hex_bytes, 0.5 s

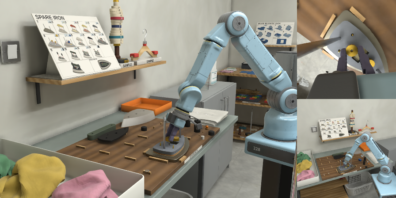R 91 427 1193, -39 91 -15, -35 1 94, 25. Base. Camera 513, 0 22 98, 100 0 0

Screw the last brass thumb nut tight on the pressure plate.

7AD80587A800800800FFF800800800
